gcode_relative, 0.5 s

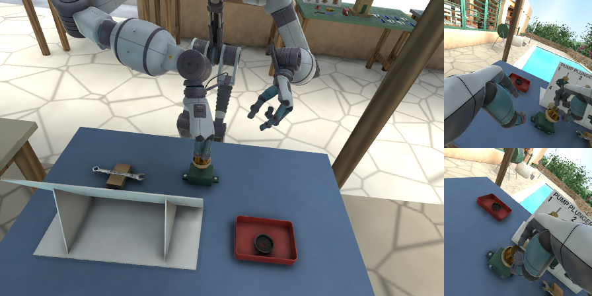R 715 169 137, 1 0 -100, 93 37 1, 8, tips 24 38 133, 26 78 135, 9 54 92. L 570 316 197, 54 -54 -64, -71 -71 -1, 26, tips 22 -26 153, 22 -90 155, 9 -54 92. Camera 1274 306 716, -71 -10 -69, -23 97 10

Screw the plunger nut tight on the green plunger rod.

T1 G91 G1 X-10.6 Y-23.0 Z47.4 A3.1 B-5.3 C-0.1 S25.7
T1 M100 (thumb) 0.5 -12.1 0.5
T1 M100 (index) -1.1 11.2 0.1
T2 G91 G1 X0.0 Y0.0 Z0.0 A0.0 B0.0 C0.0 S25.7
